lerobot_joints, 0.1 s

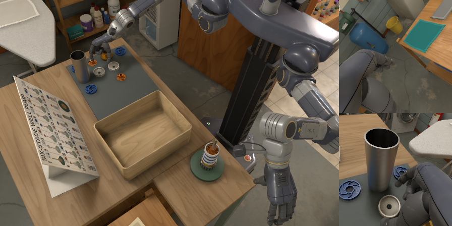R joints 93 94 -106 90 72 -34 71, 489 -532 105, 33 27 -90, 62 -78 0, 43, tips 15 7 124, 15 86 126, 7 44 74, -10 40 66, -22 39 60. L joints 52 101 -61 69 51 -109 63, 556 436 331, -1 0 -100, -50 -87 0, 96, tips 15 12 123, 21 -106 124, 4 -106 125, -13 -107 122, -28 -104 102. Torso joints 581. Base. Camera 965 438 1126, -42 -41 -81, -74 67 5
{"right_j1.pos": 92.5, "right_j2.pos": 94.3, "right_j3.pos": -105.6, "right_j4.pos": 90.0, "right_j5.pos": 71.8, "right_j6.pos": -34.2, "right_j7.pos": 70.8, "right_grip.pos": 45, "right_thumb_x.pos": 14.6, "right_thumb_y.pos": 7.0, "right_thumb_z.pos": 124.3, "right_index_x.pos": 14.8, "right_index_y.pos": 86.0, "right_index_z.pos": 125.7, "right_middle_x.pos": 6.7, "right_middle_y.pos": 43.8, "right_middle_z.pos": 73.7, "right_ring_x.pos": -9.9, "right_ring_y.pos": 40.3, "right_ring_z.pos": 65.9, "right_little_x.pos": -21.6, "right_little_y.pos": 39.1, "right_little_z.pos": 59.5, "left_j1.pos": 51.7, "left_j2.pos": 100.6, "left_j3.pos": -61.0, "left_j4.pos": 69.2, "left_j5.pos": 51.4, "left_j6.pos": -109.0, "left_j7.pos": 63.5, "left_grip.pos": 100, "left_thumb_x.pos": 15.1, "left_thumb_y.pos": 12.0, "left_thumb_z.pos": 123.1, "left_index_x.pos": 21.1, "left_index_y.pos": -105.7, "left_index_z.pos": 124.2, "left_middle_x.pos": 4.0, "left_middle_y.pos": -106.2, "left_middle_z.pos": 125.3, "left_ring_x.pos": -12.5, "left_ring_y.pos": -106.9, "left_ring_z.pos": 121.6, "left_little_x.pos": -28.1, "left_little_y.pos": -104.4, "left_little_z.pos": 102.2, "t1.pos": 580.5, "forward.pos": 0.0, "left.pos": 0.0, "turn_left.pos": 0.0}

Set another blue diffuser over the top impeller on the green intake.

{"right_j1.pos": 85.9, "right_j2.pos": 89.8, "right_j3.pos": -103.3, "right_j4.pos": 73.3, "right_j5.pos": 82.5, "right_j6.pos": -34.1, "right_j7.pos": 54.3, "right_grip.pos": 45, "right_thumb_x.pos": 14.6, "right_thumb_y.pos": 7.1, "right_thumb_z.pos": 124.3, "right_index_x.pos": 14.9, "right_index_y.pos": 86.2, "right_index_z.pos": 125.7, "right_middle_x.pos": 6.7, "right_middle_y.pos": 43.8, "right_middle_z.pos": 73.8, "right_ring_x.pos": -9.9, "right_ring_y.pos": 40.4, "right_ring_z.pos": 65.9, "right_little_x.pos": -21.4, "right_little_y.pos": 39.0, "right_little_z.pos": 59.5, "left_j1.pos": 51.7, "left_j2.pos": 100.8, "left_j3.pos": -60.9, "left_j4.pos": 68.9, "left_j5.pos": 51.5, "left_j6.pos": -109.1, "left_j7.pos": 63.3, "left_grip.pos": 100, "left_thumb_x.pos": 15.1, "left_thumb_y.pos": 12.0, "left_thumb_z.pos": 123.1, "left_index_x.pos": 21.1, "left_index_y.pos": -105.7, "left_index_z.pos": 124.2, "left_middle_x.pos": 4.0, "left_middle_y.pos": -106.2, "left_middle_z.pos": 125.3, "left_ring_x.pos": -12.5, "left_ring_y.pos": -106.9, "left_ring_z.pos": 121.6, "left_little_x.pos": -28.1, "left_little_y.pos": -104.4, "left_little_z.pos": 102.2, "t1.pos": 578.6, "forward.pos": 0.0, "left.pos": 0.0, "turn_left.pos": 0.0}
